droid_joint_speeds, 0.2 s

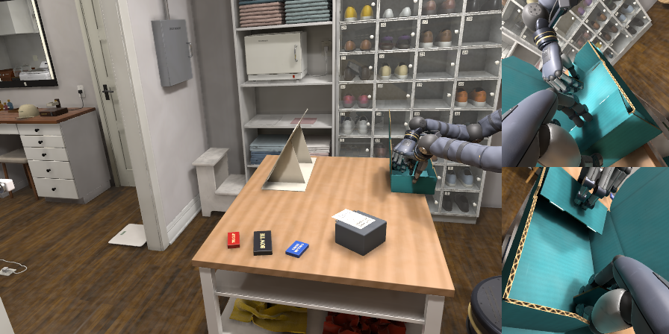R joints 41 27 -35 86 65 -68 -39, 599 -105 858, 16 8 -98, 39 91 13, 0, tips 13 40 123, 20 52 126, 5 53 124, -13 53 121, -27 53 109. L joints 74 42 -82 89 107 -49 -58, 568 91 906, 20 -14 -97, 0 99 -14, 45, tips 15 -17 124, 24 -76 125, 6 -77 126, -10 -40 66, -21 -39 59. Torso joints 669. Base. Camera 725 1599 1523, 31 -88 -36, -95 -30 -7

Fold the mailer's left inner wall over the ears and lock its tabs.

[0.00, 0.00, 0.00, 0.00, 0.00, 0.00, 0.00, 1.00, 0.000, 0.000, 0.000, 0.000, 0.000, 0.000, 0.000, 0.000, 0.000, 0.000, 0.000, 0.000, 0.000, 0.000, 0.000, 0.01, -0.01, -0.05, 0.02, -0.09, 0.02, 0.05, 0.57, 0.000, 0.000, 0.000, 0.000, 0.000, 0.000, -0.002, 0.026, 0.002, 0.000, 0.000, 0.000, 0.000, 0.000, 0.000, 0.000, 0.000, 0.000, 0.00]
